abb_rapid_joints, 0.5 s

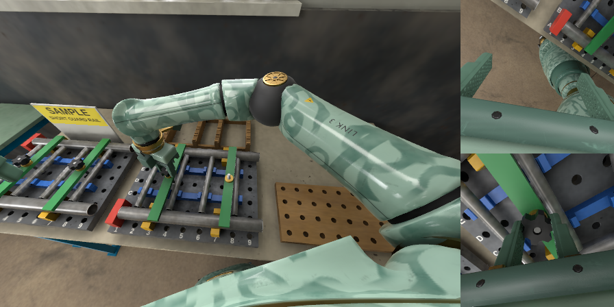R joints 97 -9 -101 69 123 -95 146, 455 106 108, 0 0 -100, -63 -78 0, 34. L joints 169 66 -141 123 -98 114 -172, 347 332 327, 0 -1 -100, 0 -100 1, 110. Torso joints 336. Base. Head -15 51. Camera 140 -20 525, 61 -16 -77, -26 -97 0
T_ROB_R: MoveAbsJ [96.6,-9.1,-101.1,69.0,122.5,-95.4,145.6], vmax, fine, tool0;
T_ROB_R: g_MoveTo 34.0;
T_ROB_L: MoveAbsJ [169.3,66.2,-140.6,122.7,-97.5,114.2,-172.2], vmax, fine, tool0;
T_ROB_L: g_MoveTo 110.0;
Set_torso [336.2];
Set_base [0.0,0.0,0.0];
Set_head [-15.0,50.6];

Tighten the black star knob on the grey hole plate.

T_ROB_R: MoveAbsJ [96.7,-8.9,-101.0,69.4,122.1,-94.9,145.7], vmax, fine, tool0;
T_ROB_R: g_MoveTo 52.0;
T_ROB_L: MoveAbsJ [169.2,66.1,-140.5,122.7,-97.4,114.2,-172.1], vmax, fine, tool0;
Set_base [0.0,0.1,0.0];
